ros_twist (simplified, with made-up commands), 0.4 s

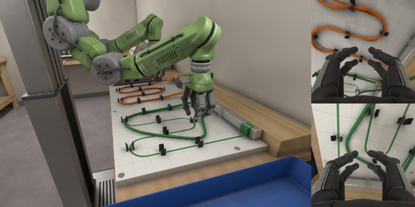R 417 -356 33, 1 4 -100, -20 98 4, 22, tips 18 -19 146, 18 19 146, -18 18 146, -18 -19 147. L 379 29 74, 0 0 -100, 97 26 0, 24, tips 19 20 147, 18 -20 146, -18 -20 147, -18 20 147. Base. Camera 150 -815 299, 24 89 -40, 96 -27 -3

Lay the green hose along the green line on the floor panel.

right_twist: {linear: {x: -0.008, y: -0.015, z: -0.004}, angular: {x: 0.00, y: 0.00, z: -0.13}}
right_gripper: {position: 0.022}
right_thumb: {thumb_x: 0.000, thumb_y: 0.000, thumb_z: 0.000}
right_index: {index_x: 0.000, index_y: 0.000, index_z: 0.000}
right_middle: {middle_x: 0.000, middle_y: 0.000, middle_z: 0.000}
right_ring: {ring_x: 0.000, ring_y: 0.000, ring_z: 0.000}
left_twist: {linear: {x: 0.000, y: 0.000, z: 0.000}, angular: {x: 0.00, y: 0.00, z: 0.00}}
left_gripper: {position: 0.024}
left_thumb: {thumb_x: 0.000, thumb_y: 0.000, thumb_z: 0.000}
left_index: {index_x: 0.000, index_y: 0.000, index_z: 0.000}
left_middle: {middle_x: 0.000, middle_y: 0.000, middle_z: 0.000}
left_ring: {ring_x: 0.000, ring_y: 0.000, ring_z: 0.000}
cmd_vel: {linear: {x: 0.000, y: 0.000}, angular: {z: 0.000}}
